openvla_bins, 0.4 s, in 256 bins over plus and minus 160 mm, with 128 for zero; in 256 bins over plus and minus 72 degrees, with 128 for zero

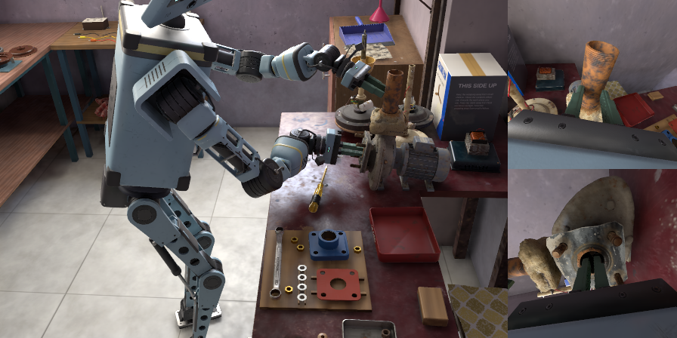R 357 -61 1708, 99 15 -7, -10 87 48, 8. L 407 -248 1612, 81 55 -21, -52 49 -70, 30. Base. Camera 1773, -6 -83 -55

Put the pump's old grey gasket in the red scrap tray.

127 128 128 128 128 128 56 128 128 128 128 128 128 69 128 128 128
